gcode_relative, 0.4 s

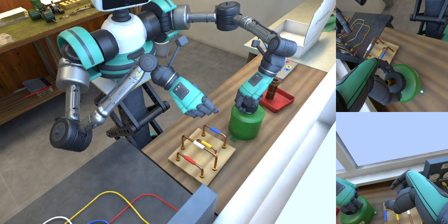R 532 -59 1096, 29 63 -71, 91 -42 0, 17, tips 15 24 124, 15 70 125, 6 44 74, -10 40 66, -21 39 59. L 572 133 997, 12 23 -97, 41 88 25, 53, tips 16 -12 124, 23 -80 125, 6 -79 125, -10 -43 56, -22 -42 51. Base. Camera 796 -479 1544, -53 49 -69, 71 70 -6

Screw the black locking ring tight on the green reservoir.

T1 G91 G1 X0.0 Y0.0 Z0.0 A0.0 B0.0 C0.0 S16.9
T2 G91 G1 X-1.8 Y0.5 Z-0.2 A0.2 B-0.2 C-41.5 S37.4
T2 M100 (thumb) -0.1 -0.3 0.0
T2 M100 (middle) -0.3 1.0 -0.2
